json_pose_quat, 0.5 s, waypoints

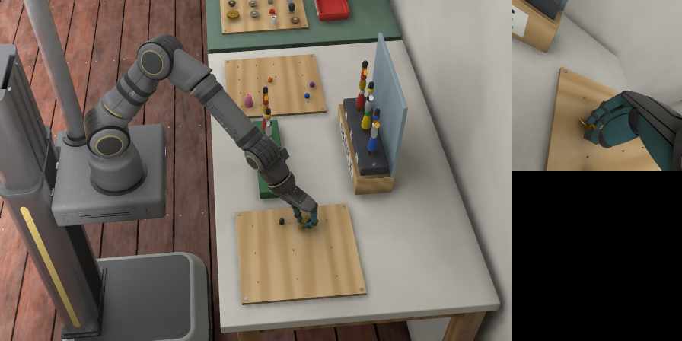R 521 -216 14, 0 0 -100, 79 -61 0, 6, tips 12 31 105, 20 49 106, 6 50 105. Base. Camera 360 -1191 1286, 3 67 -74, 100 -8 -3
{"arm": {"position": [0.521, -0.216, 0.014], "rotation": [0.001, -0.898, -0.440, -0.001], "gripper": 0.006, "thumb": [0.012, 0.031, 0.105], "index": [0.020, 0.049, 0.106], "middle": [0.006, 0.050, 0.105]}, "base": [0.000, 0.000, 0.000]}

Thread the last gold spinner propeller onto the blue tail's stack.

{"arm": {"position": [0.509, -0.190, 0.099], "rotation": [0.000, -0.845, -0.535, -0.001], "gripper": 0.000, "thumb": [0.013, 0.035, 0.103], "index": [0.020, 0.046, 0.106], "middle": [0.006, 0.048, 0.105]}}
